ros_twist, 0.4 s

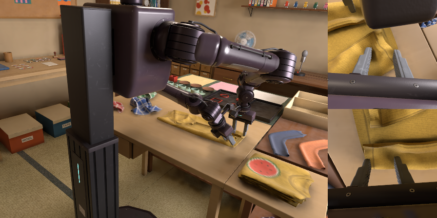R 550 -221 798, 16 2 -99, -15 99 -1, 42. L 437 -231 799, 61 -19 -77, -29 -96 1, 39. Base. Camera -455 -667 1332, 66 64 -39, 71 -70 6

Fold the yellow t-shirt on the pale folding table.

right_twist: {linear: {x: 0.000, y: 0.010, z: 0.002}, angular: {x: 0.00, y: 0.00, z: 0.00}}
right_gripper: {position: 0.029}
left_twist: {linear: {x: 0.003, y: 0.009, z: -0.002}, angular: {x: 0.01, y: -0.01, z: 0.00}}
left_gripper: {position: 0.030}
cmd_vel: {linear: {x: 0.000, y: 0.000}, angular: {z: 0.000}}
